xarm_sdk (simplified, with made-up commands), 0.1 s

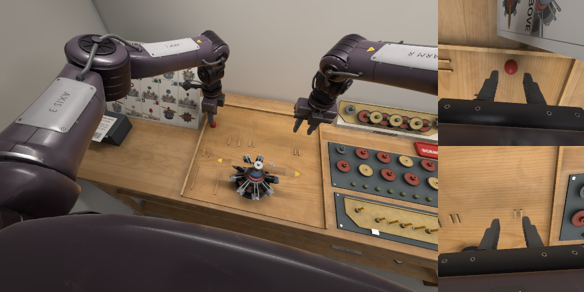R 577 -177 121, 0 0 -100, 1 -100 0, 37. L 609 153 68, -1 0 -100, 100 -1 -1, 41. Base. Head 13 58. Camera 126 15 649, 52 12 -85, 23 -97 0
right.set_servo_cartesian([577.0, -177.5, 120.7, -179.8, -0.1, 0.4])
right.set_gripper_position(284)
left.set_servo_cartesian([608.7, 153.4, 68.5, -179.7, 0.2, 89.5])
left.set_gripper_position(315)
base.move(0.0, 0.0, 0.0)
head.move(13.1, 57.7)

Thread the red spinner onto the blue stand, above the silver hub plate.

right.set_servo_cartesian([576.8, -177.4, 120.9, -179.8, -0.1, 0.5])
left.set_servo_cartesian([610.0, 155.1, 67.6, -180.2, 0.2, 90.4])
base.move(0.0, 0.1, 0.0)
